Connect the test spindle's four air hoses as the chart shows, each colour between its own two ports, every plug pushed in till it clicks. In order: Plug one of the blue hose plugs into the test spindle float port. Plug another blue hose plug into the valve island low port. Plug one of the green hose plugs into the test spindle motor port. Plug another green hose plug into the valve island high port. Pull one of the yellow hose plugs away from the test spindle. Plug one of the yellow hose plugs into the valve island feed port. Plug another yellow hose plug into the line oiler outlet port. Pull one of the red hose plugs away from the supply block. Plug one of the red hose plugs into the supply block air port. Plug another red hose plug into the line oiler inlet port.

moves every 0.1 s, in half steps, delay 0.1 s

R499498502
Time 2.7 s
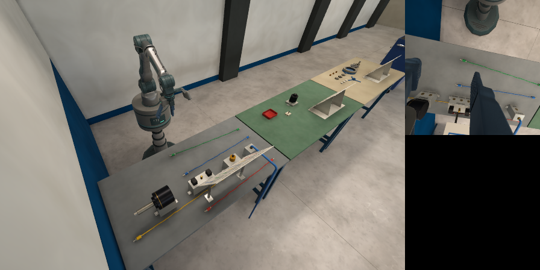C546 R447706499499600500587501550090e400613576

B505500500
B517502500
B532503500
B544504500
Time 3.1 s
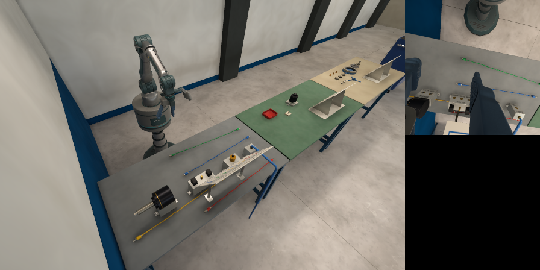C546 R451706493499600500587501550090e404613570

B549505500
B546505500
B536504500
B522502500
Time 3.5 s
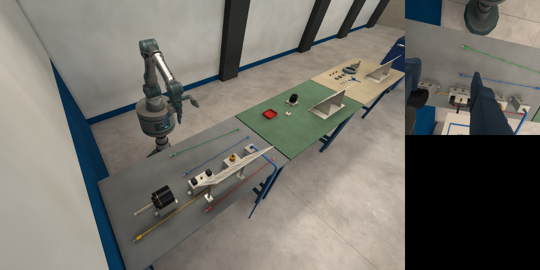C546 R463707477499600501587501550090e413613557

hold
hold
hold
hold
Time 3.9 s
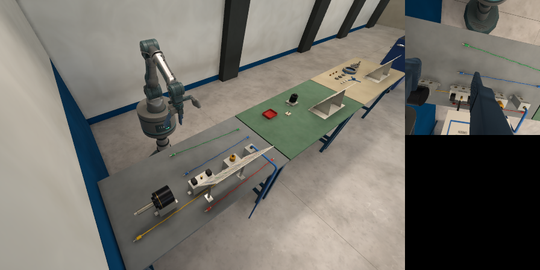C546 R464706476499600500587501550090e416613553

hold
hold
hold
R503520495500488507460
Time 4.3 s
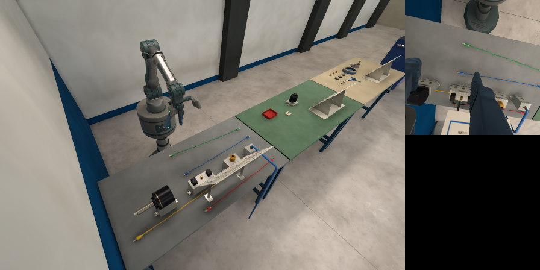C546 R464706475499600500587501550090e416613553

R506546485500476516460
R511566476498466525460
R512574474496458529460
R512576474498454530478
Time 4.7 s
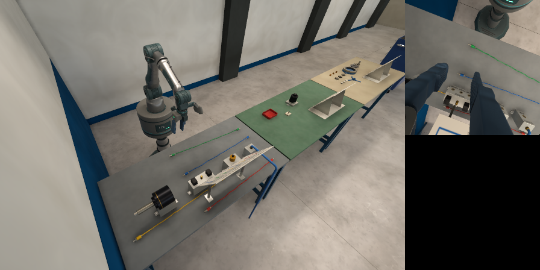C546 R466719470482598498570514570038e426619544

R511576473499454531500
R509578473501454530500
R511578472499452529500
R510576470501452529500
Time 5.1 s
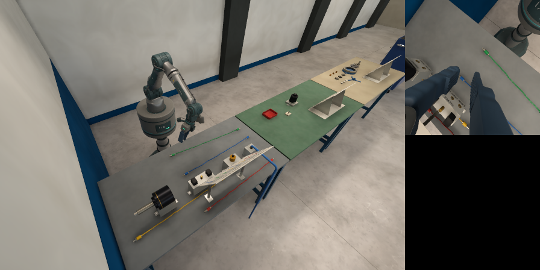C546 R469737464463592488537526589028e439629534

R510576470503454529500
R509576468503454530500
R510576469502454530500
R509576469503454530500
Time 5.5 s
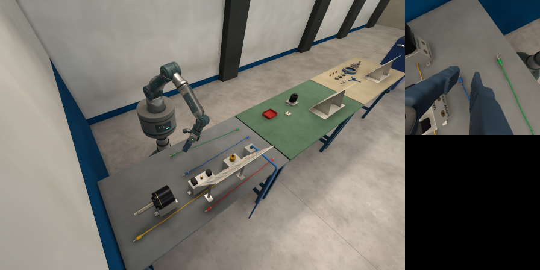C546 R472754457449582475497527596028e452642527

R507576470505454530500
R506576466506454528500
R505576466507454530500
R501576465507454531500
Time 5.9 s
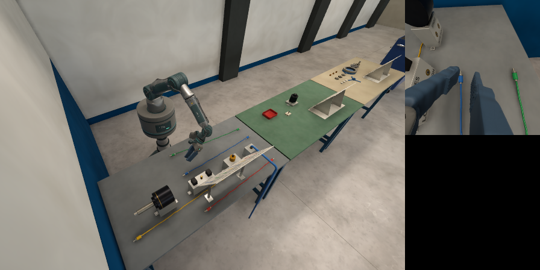C546 R474771450442571461459516590028e462657522

R498572465506456530500
R493560470507464526500
R489542476506472520500
R490522487
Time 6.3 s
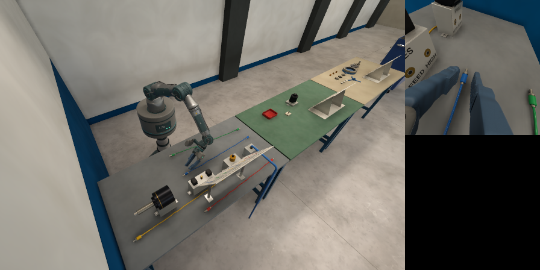C546 R473785443441562448434500575028e467670518

R494504498500496503500
hold
hold
R497498500499500499500
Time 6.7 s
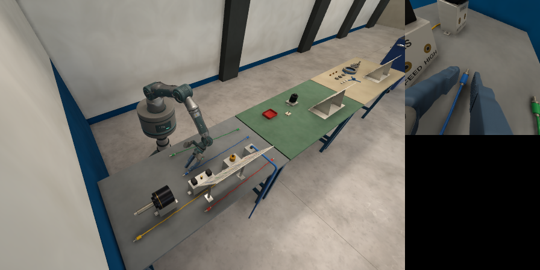C546 R473786443441562447433499574028e467671517

hold
hold
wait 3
R496494502
hold
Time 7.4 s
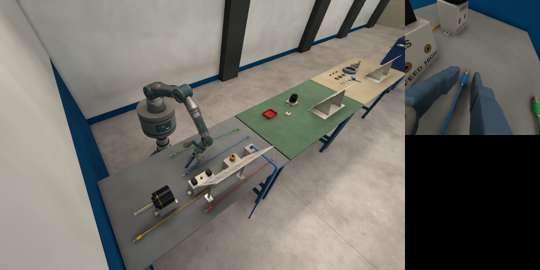C546 R473786443442561447433500574028e467671517

R496496502
hold
hold
R493510493
R488522487
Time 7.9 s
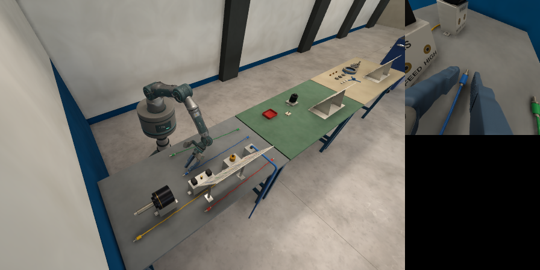C546 R472786442442561447433500574028e467671517

R486530485500498500500
R489530488
R494528492
R496524496
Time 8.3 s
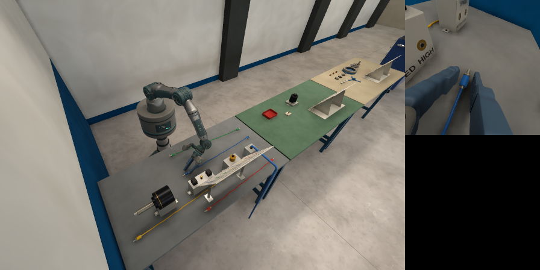C546 R470793439442561447432500574028e467677514

R496520499
R497512500
hold
hold
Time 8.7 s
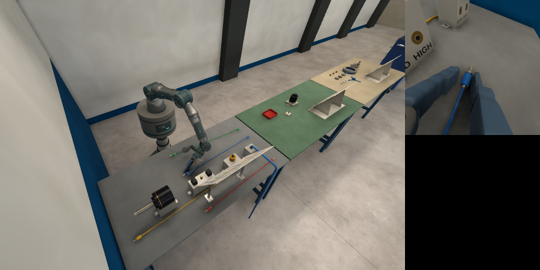C546 R470796439442561446432500573028e468679513

R497504500501500499472
hold
hold
hold
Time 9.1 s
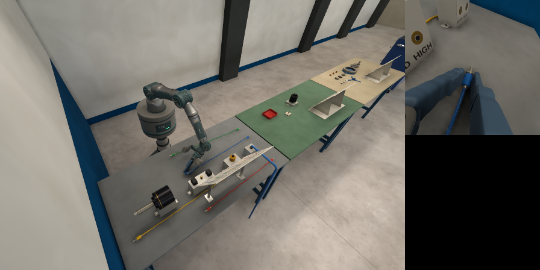C546 R470796439442561447432500574016e467679513

hold
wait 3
R496488499
R491468498501498499500
R480444490507492495500
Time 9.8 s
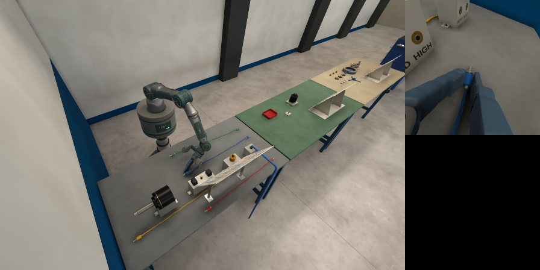C546 R470795438442562447432500573016e466677514

R468434481515486495500
R454442470523478494500
R445456462529470492500
R438466458530464493500
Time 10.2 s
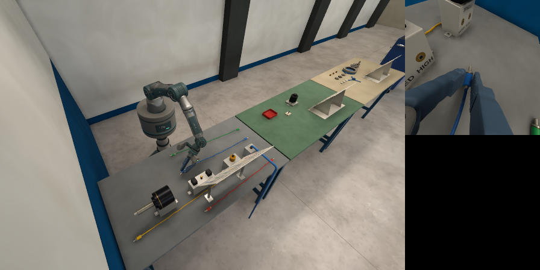C546 R463783433452571448422493563016e454660512

R439474455527460493500
R438480455522456494500
R438484455519452493500
R438486455514450492500
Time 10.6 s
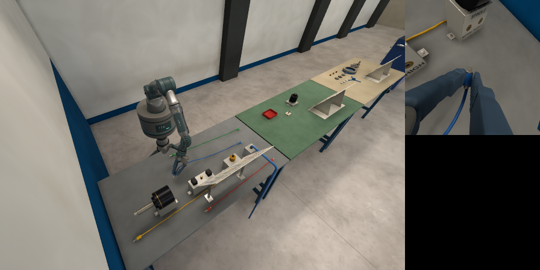C546 R449779423472583451406488533016e436650508

R437488453508448492500
R437492452500452486500
R438494453494458478500
R438494452488470468500
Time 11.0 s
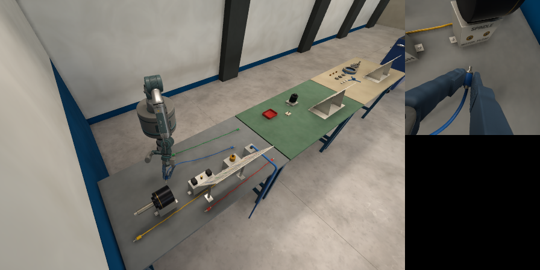C546 R436777413499586449400496496016e418647503

R439496452483480463500
R443504450478474476500
R446510445473464493500
R461522444467460502500
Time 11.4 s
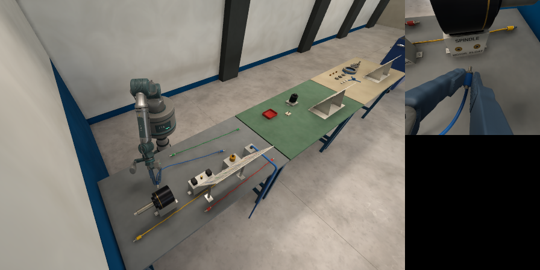C546 R423778402527577442404514474016e401654497

R477534446465462505500
R496536458471468504500
R508530473476474504500
R509514489486486504500
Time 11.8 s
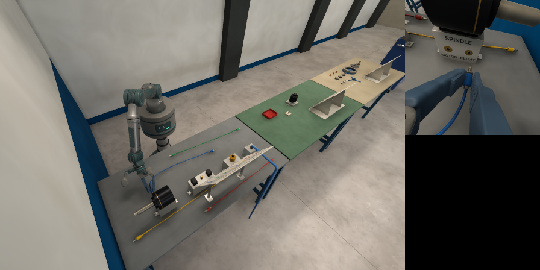C546 R419785391542564436415503447016e394667489

hold
R504498505500500500500
hold
hold
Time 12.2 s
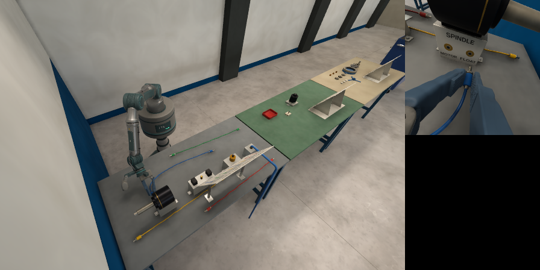C546 R420786390544562435417500444016e394669488

hold
hold
R501496503
hold
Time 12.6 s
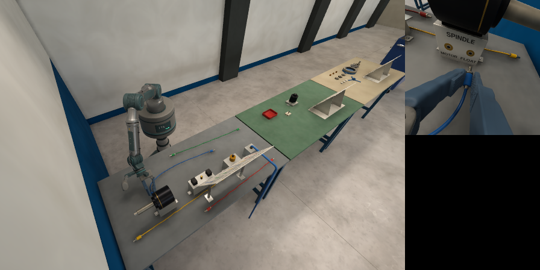C546 R420786390544562435417500444016e394669488

hold
hold
hold
R514496493498498499500
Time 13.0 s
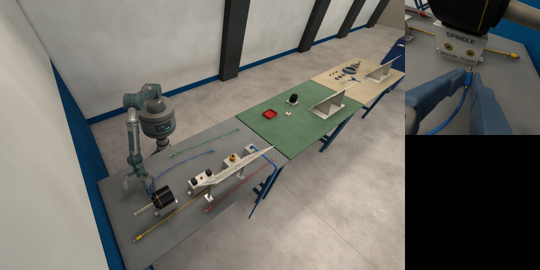C546 R420786390544562435417500444016e394669488

R528496483
R531496480
R524496483
R519496484
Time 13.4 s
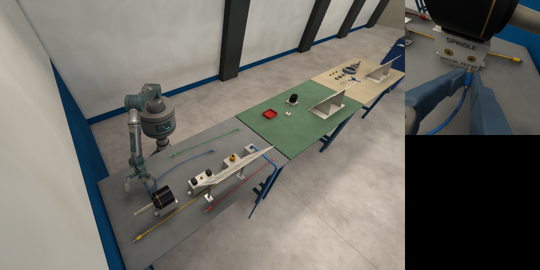C546 R424786386545561435418500443016e396671487

R515496486
R511494488
R508496491
R508496491
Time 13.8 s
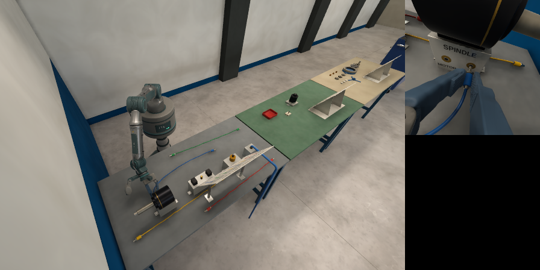C546 R428786382545561435418500443016e398673486

R508496491
hold
hold
hold
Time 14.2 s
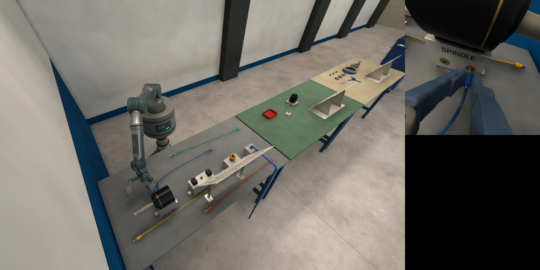C546 R429786381545562435418500443016e399674486

R508494491
R513494485
R515494486
R515492486
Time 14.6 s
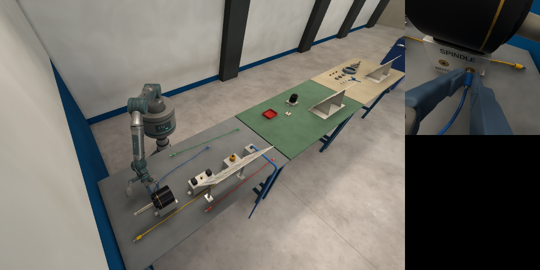C546 R429786380545562436418500443015e399675486

R517492482
R516492480
R515492486
hold
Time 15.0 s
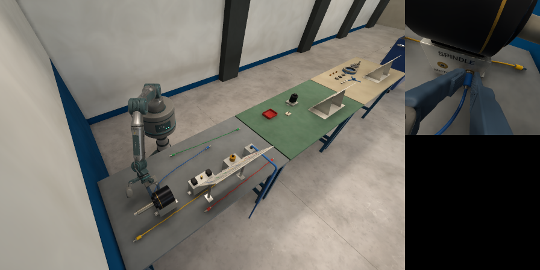C546 R430786379544563436418500443016e400676486

hold
hold
R508492491
R504494498
R499494504
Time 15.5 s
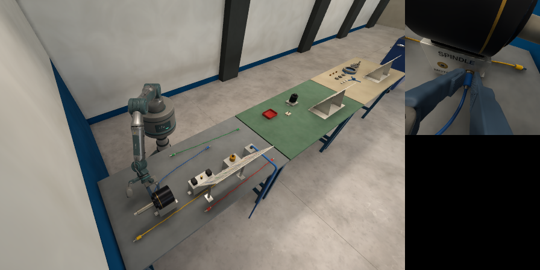C546 R430786379544563436418500443016e400676486

R498496511497500498500
hold
hold
hold
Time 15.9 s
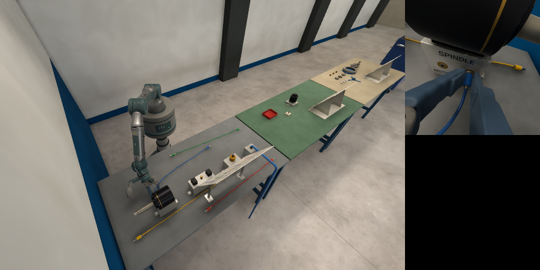C546 R430786379545561434417500444016e400675486

hold
hold
R498496506500500500512
R499496504
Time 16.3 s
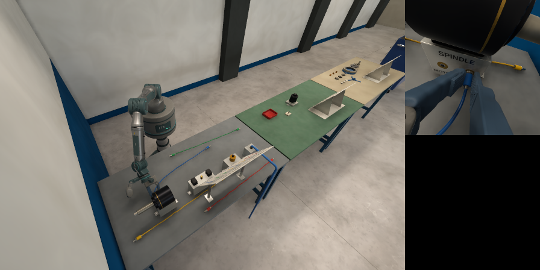C546 R430786379545561434417500444016e400675486

R495490511
R494480523
R499472545
R510470567503500499500
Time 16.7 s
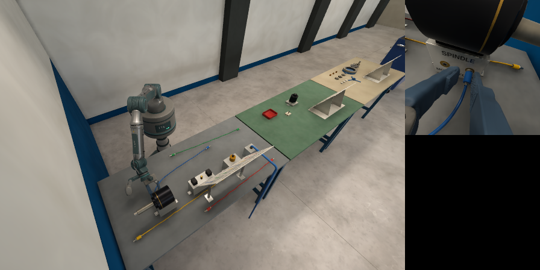C546 R429783384545561434417500444028e399670488

R528468587509500490500
R546472600517502478500
R557480605528506468500
R566484602536508461500
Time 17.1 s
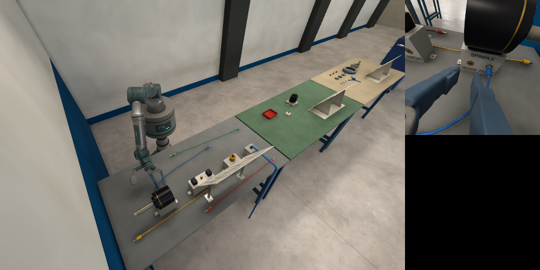C546 R437777404552561440417519448028e402657494

R571488601542508458500
R574490602545506462500
R575490601549506465500
R575490602552506468500
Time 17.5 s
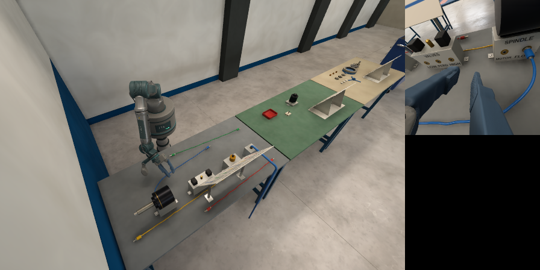C546 R453775425565562456424556466028e406651498

R575492601553508472500
R574494602555508475500
R575492601555506479500
R573494603558506482500
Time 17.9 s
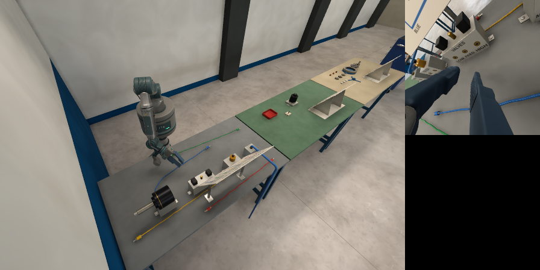C546 R468774446574562476435576498028e412647502

R574494602559508488500
R574496603559508491500
R573496601559508494500
R572498602558508499500
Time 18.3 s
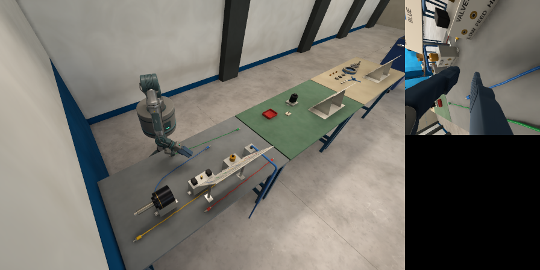C546 R484773467578563498442573536028e422645506

R571500601558508505500
R573502600560508508500
R572508598558508510500
R572514595557508514500
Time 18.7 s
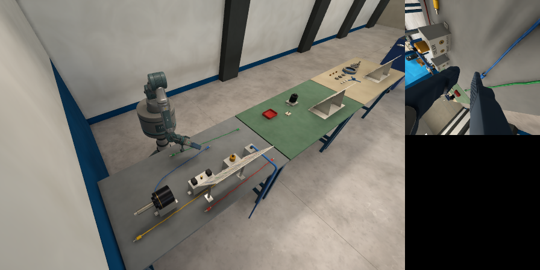C546 R499774489574564520442546567028e433645510

R566520585556508519500
R555524572552508521500
R542526554542508520500
R531526536530506518500
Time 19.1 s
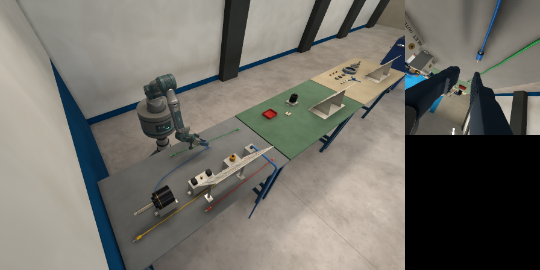C546 R511779504566564539443509582028e445652512

R516514518516502510500
hold
hold
R497498500
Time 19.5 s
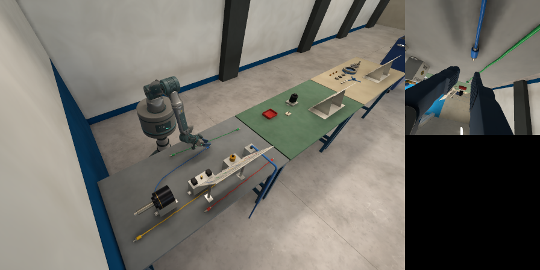C546 R513782506563564543444500583028e448654512

hold
hold
hold
R499516502
R499536502
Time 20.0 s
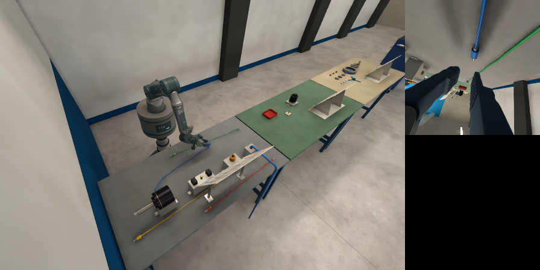C546 R514782506564564543444500583028e448655511

R500548503
R499548504501500498500
R498540503
R497528500
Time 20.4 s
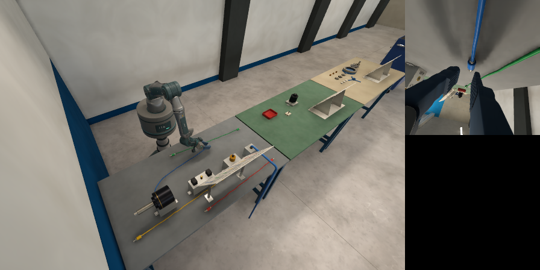C546 R514793506564563544444500583028e451664507

R497518500
R498512503
R499504502
hold
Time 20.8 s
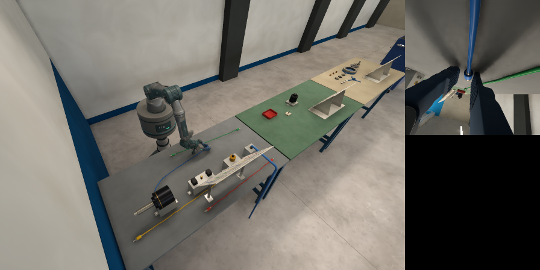C546 R514796506564563544444500583028e452666506

R499506502499500502472
hold
hold
hold
hold
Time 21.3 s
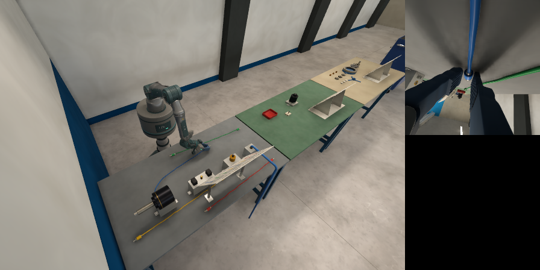C546 R514796506564563544444500583016e452666506

hold
hold
hold
R497488500
R497468498500502500500
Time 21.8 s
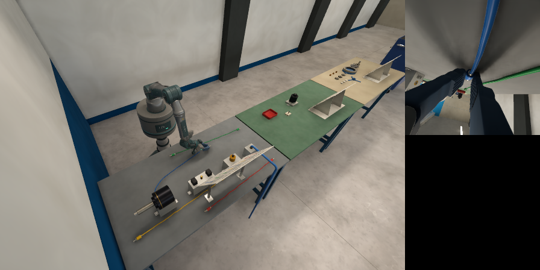C546 R514796506564563544443500583015e452667506

R493442485500514500500
R487428469500526500500
R480432449500540500500
R476448433501550498500
